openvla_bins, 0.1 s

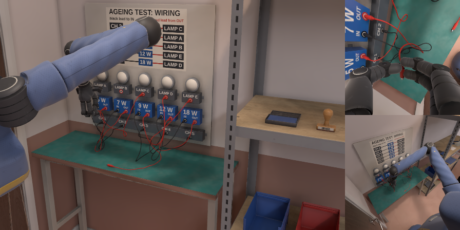R -404 -13 1892, 14 76 63, -19 65 -74, 0, tips 0 -13 159, 15 4 160, -15 13 161. Base. Camera 817, 0 -95 -32

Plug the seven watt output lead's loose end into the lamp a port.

122 116 135 127 156 152 0 128 128 128 128 128 128 128 128 128 128 128 128
